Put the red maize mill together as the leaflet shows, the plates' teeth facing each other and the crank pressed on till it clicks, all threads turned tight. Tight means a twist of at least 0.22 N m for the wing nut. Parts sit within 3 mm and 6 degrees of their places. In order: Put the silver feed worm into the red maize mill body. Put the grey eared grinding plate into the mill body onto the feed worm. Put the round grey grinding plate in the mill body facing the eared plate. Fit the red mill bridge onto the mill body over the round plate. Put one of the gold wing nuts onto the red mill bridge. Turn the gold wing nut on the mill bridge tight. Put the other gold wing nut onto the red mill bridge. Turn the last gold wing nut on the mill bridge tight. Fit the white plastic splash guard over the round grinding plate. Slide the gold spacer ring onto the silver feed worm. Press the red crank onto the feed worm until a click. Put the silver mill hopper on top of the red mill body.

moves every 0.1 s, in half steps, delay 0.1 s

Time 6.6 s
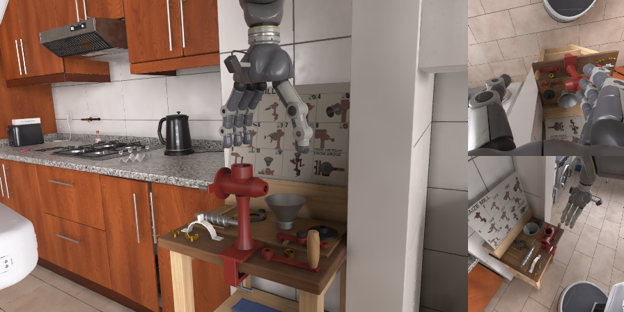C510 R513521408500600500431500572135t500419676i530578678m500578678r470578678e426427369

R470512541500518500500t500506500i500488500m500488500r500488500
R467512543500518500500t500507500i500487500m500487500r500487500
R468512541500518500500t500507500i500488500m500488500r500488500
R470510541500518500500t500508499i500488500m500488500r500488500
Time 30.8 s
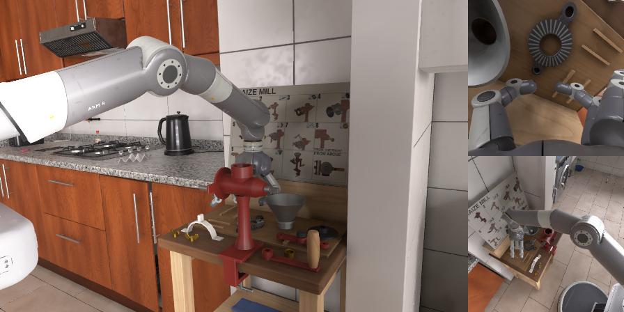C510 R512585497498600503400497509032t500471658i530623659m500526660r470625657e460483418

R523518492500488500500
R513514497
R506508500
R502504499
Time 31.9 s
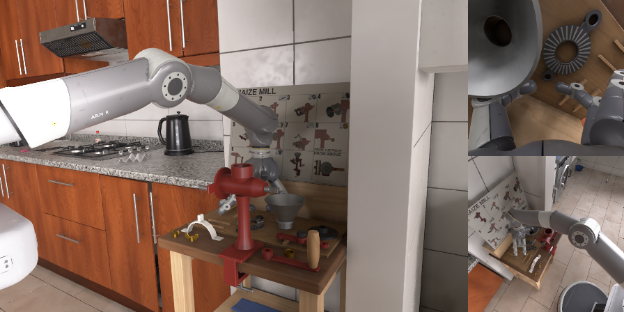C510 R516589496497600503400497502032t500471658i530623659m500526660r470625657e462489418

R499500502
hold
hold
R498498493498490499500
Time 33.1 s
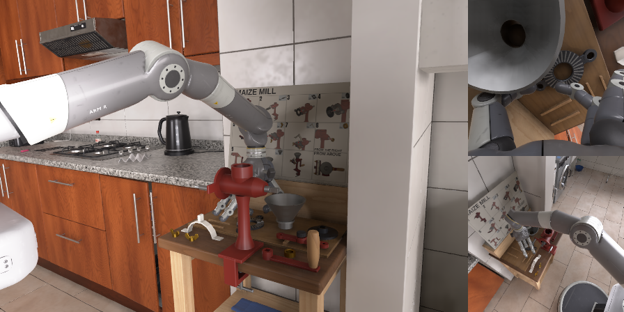C510 R514589489500600493407498463032t500471658i530623659m500526660r470625657e461485418

R497500489496486499500
R500500494498492499500
R498498499
hold
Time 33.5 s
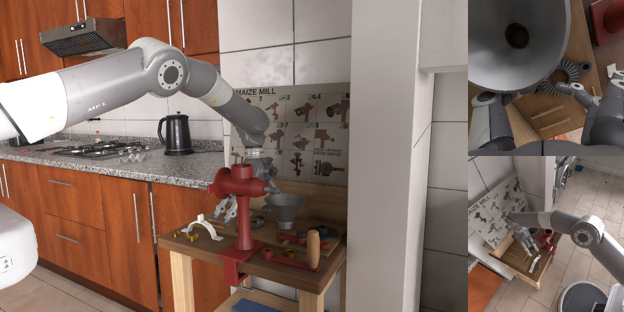C510 R513589486502599489413496451032t500471658i530623659m500526660r470625657e461484418

hold
hold
hold
R502500499
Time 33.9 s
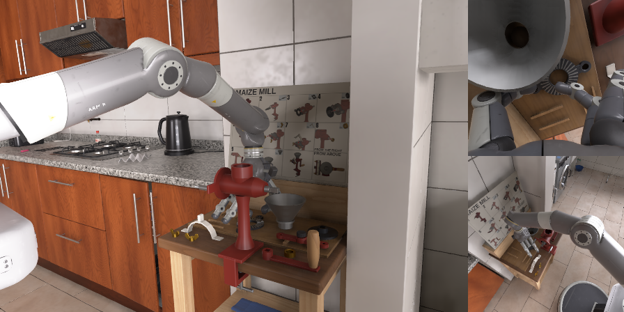C510 R513589487502599489413496451032t500471658i530623659m500526660r470625657e460484418

hold
hold
hold
R501508498
R501516498
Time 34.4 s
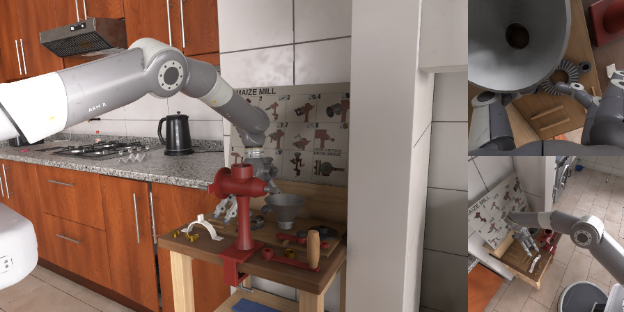C510 R513589486502599489413496451032t500471658i530623659m500526660r470625657e460484418

R503520497e508512494
R502518499
R503516497
R501512498
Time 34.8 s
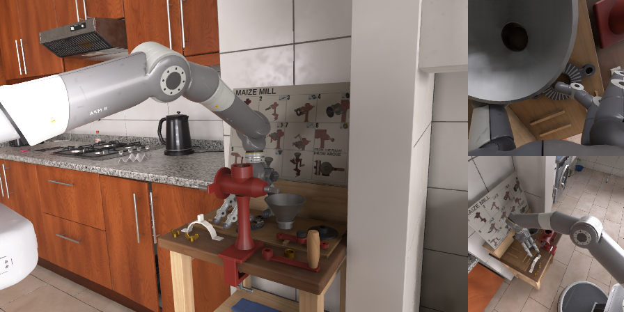C510 R514592486502599489413496451032t500471658i530623659m500526660r470625657e462487417

R500508500
R500504500
hold
hold
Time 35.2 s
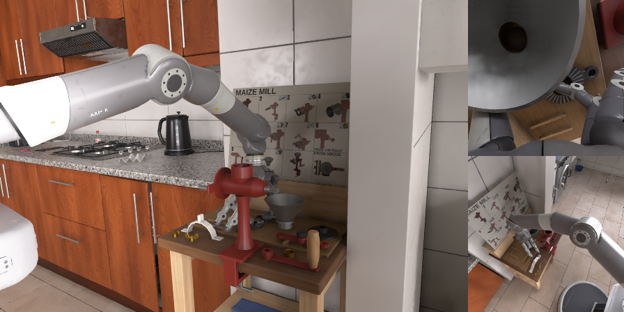C510 R514595486502599489413496451032t500471657i530623659m500526660r470625657e462488417

Rt500503500i500502498m500496500
Rt500504500m500495500
hold
Rt500504500m500495500
Rm500495500
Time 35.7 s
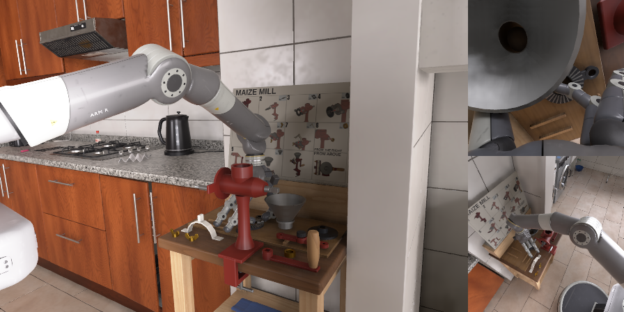C510 R514595486502599489413496451025t500474657i530622660m500522660r470625657e462488417

Rm500495500
Rt500503500m500495500
Rt500503501m500500501
Rt500504501m500501500
Rt500502499i500502498m500495497r500499501
Rt500501499i500501499m500494497r500496503
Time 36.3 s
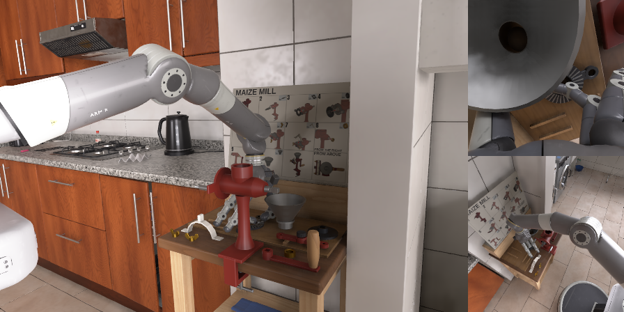C510 R514594486502599489413496451017t500478658i530622660m500518660r470625657e462487417

R501502498t500501499i500500499m500493497r500495504
R500502500i500500499r500495504
Ri500501499m500494498r500496504
R502502501r500495504
hold
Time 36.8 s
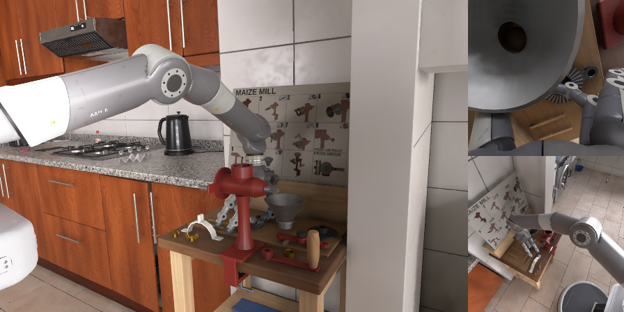C510 R514595486502599489413496451017t500477657i530617663m500517660r470622659e462488417

R502498501i500503497r500498502
R502492501r500496503
R501484502
R499478502t500504498i500504497m500494497r500499501
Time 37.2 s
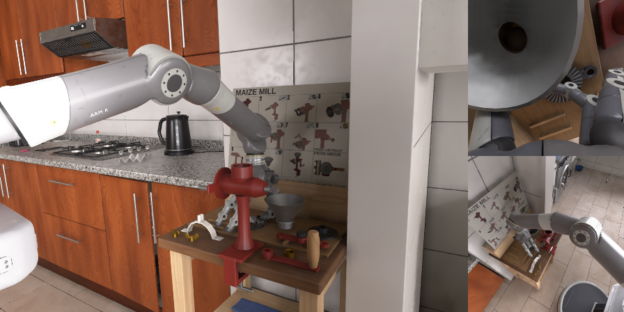C510 R514594486501599489413496451016t500477658i530617664m500516660r470621660e462487417

R497476503t500505498i500504497m500493497r500502498
R496476505i500502498m500492497r500503497
R496484505t500504499i500499500m500494498r500500499
R497490503t500504499i500498501m500495498r500495503
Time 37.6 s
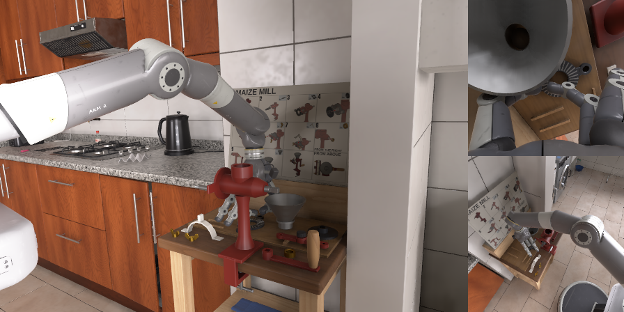C510 R513589486502599489413496451006t500481656i530618663m500510658r470617663e461485417

Rt500503502i500508493m500498503r500508494
Rt500503502
Rt500504502
Rt500505501
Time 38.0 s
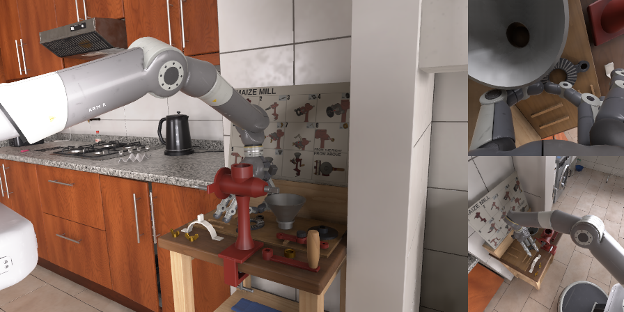C510 R513588487502599489413496451000t500484657i530622659m500507659r470622659e461484417

Rt500499500m500506500
R502502499504500499500t500490500m500515500
R503506497506498500500t500484499m500519499
R504508493508498500500m500515500
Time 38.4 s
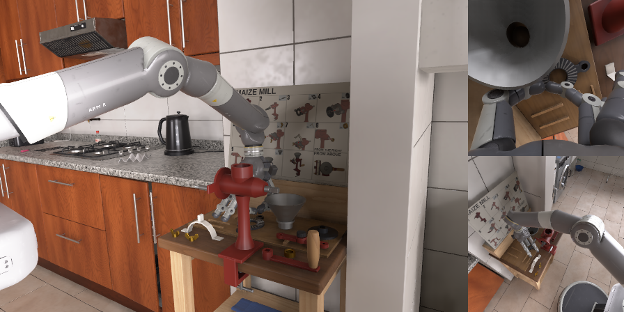C510 R513588487502599489413496451000t500486658i530624657m500510660r470623658e461484417

R505508497508498500500
R503508497t500496500
R500508500
R500510500
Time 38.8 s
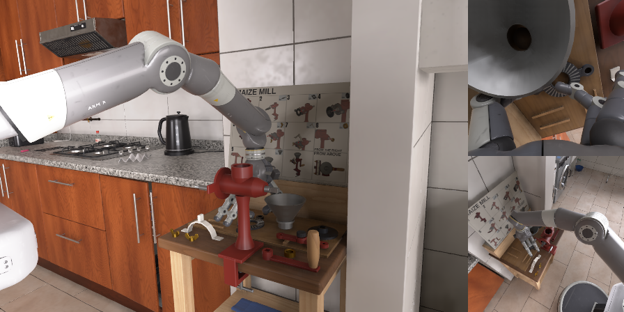C510 R514590486502600495413499450031t500472657i530625657m500526660r470623658e463482413

R500510500
R500508500
R500508500
R500510500
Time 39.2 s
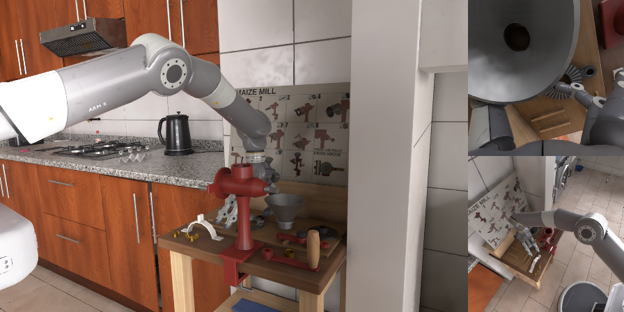C510 R514592486502600495413499450033t500471658i530625657m500527660r470623658e463483414

R500510500
R500510500
R500508500
R500506500
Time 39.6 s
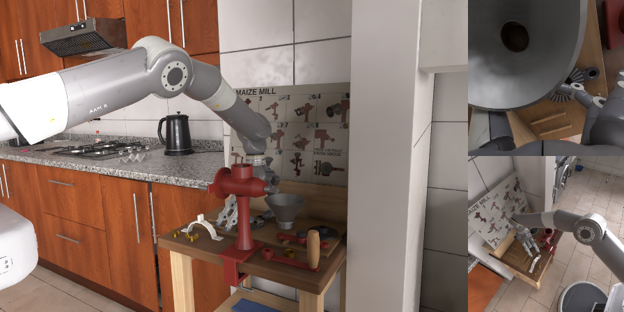C510 R514594486502600495413499450033t500471658i530625657m500527660r470624658e463485414

R500506500r500498501
Rr500498501
Rr500498502
R500506500r500497502
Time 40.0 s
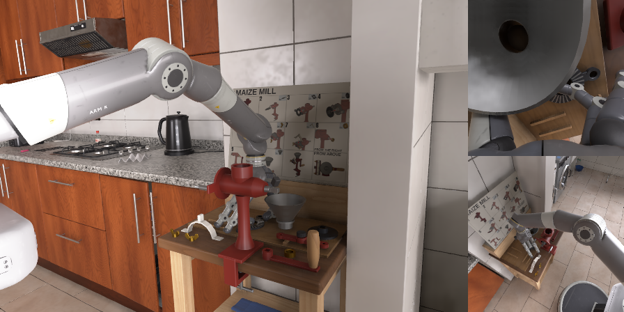C510 R514595486501600495413499450033t500471658i530625657m500527660r470623658e464485414

hold
Rt500503500m500497500r500501498
Rt500505500m500495500r500501499
R500504500501500498500
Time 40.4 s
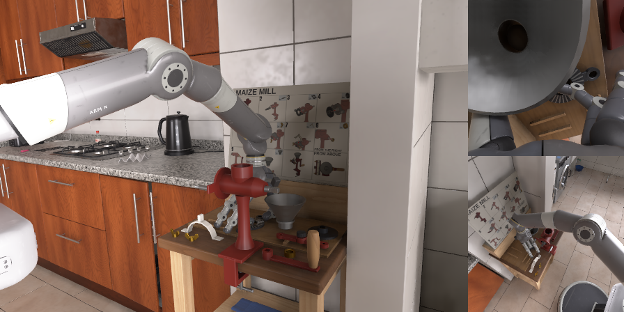C510 R514595486502600495414499450033t500471657i530625657m500527660r470624657e464485414

R500504500m500496501
Rt500503501m500496501
Rm500496501
Rt500503500m500495500
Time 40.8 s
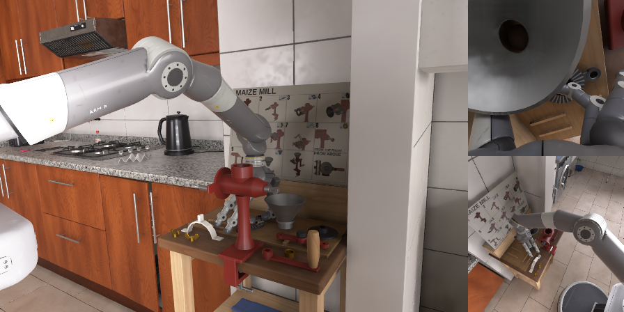C510 R514595486502600495414500450023t500475658i530625657m500521660r470625656e464485414

Rt500504500m500495500
Rt500504500m500500501
Rt500499500m500499500
Rt500501499i500498502m500495498r500497503
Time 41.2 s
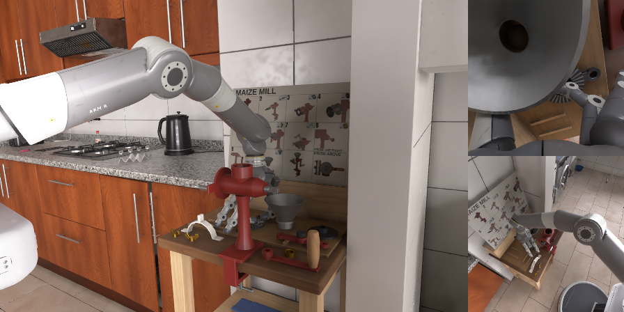C510 R514595486502600495414500450017t500478658i530625657m500518660r470625656e463485414

Ri500496504r500495504
Rt500502499i500495505m500494498r500494505
Ri500495504r500494505
Rt500503499i500499501
hold
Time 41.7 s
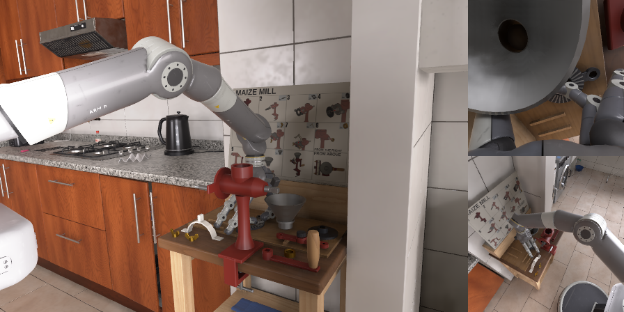C510 R514595486502600495414499450016t500477657i530619662m500517660r470624657e464485414

R502502501i500499501
R502498501i500499500
R502496501
R502492501i500501499r500494505
R500490500t500503499i500499501m500494497
R500488500t500504499i500497502m500493497r500495504
